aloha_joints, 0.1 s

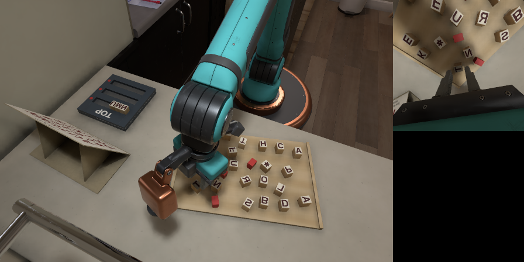R joints 17 16 92 0 72 21, 778 -217 843, 0 0 -100, 61 79 0, 30. Camera 1045 -190 1363, -61 -8 -79, -15 99 2
[0.294, 0.285, 1.602, 0.000, 1.248, 0.364, 0.27]

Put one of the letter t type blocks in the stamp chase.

[0.292, 0.293, 1.620, 0.000, 1.222, 0.351, 0.27]
